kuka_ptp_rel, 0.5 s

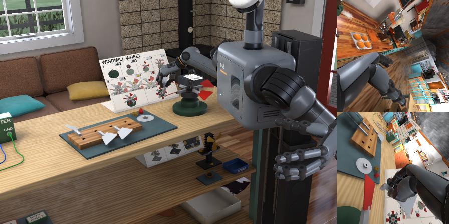R joints -42 23 61 126 63 -64 -40, 207 -671 157, 12 -39 -91, 98 -7 16, 6, tips 16 36 124, 25 58 125, 6 58 125, -14 43 57. L joints -44 17 83 124 -70 64 -117, 235 529 408, 89 -45 -1, -42 -84 34, 96, tips 17 13 122, 29 -106 124, 6 -107 125, -18 -107 121. Torso joints 678. Base. Camera 623 1163 772, -21 -90 -38, -97 24 -3

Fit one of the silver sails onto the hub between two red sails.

R: PTP_REL {A1 -5.41, A2 5.15, A3 11.75, A4 -10.58, A5 12.57, A6 -11.47, A7 6.28}
R: GRIP(0.0)
